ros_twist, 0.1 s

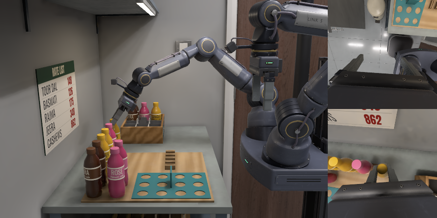R 717 -56 163, 56 13 -82, 22 -98 0, 28. L 218 382 335, 0 0 -100, 0 -100 0, 110. Base. Camera 438 1218 510, 5 -97 -23, -100 -5 -2

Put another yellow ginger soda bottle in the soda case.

right_twist: {linear: {x: 0.002, y: -0.023, z: 0.109}, angular: {x: 0.00, y: 0.00, z: 0.00}}
right_gripper: {position: 0.018}
left_twist: {linear: {x: 0.000, y: 0.000, z: 0.000}, angular: {x: 0.00, y: 0.00, z: 0.00}}
left_gripper: {position: 0.110}
cmd_vel: {linear: {x: 0.000, y: 0.000}, angular: {z: 0.00}}
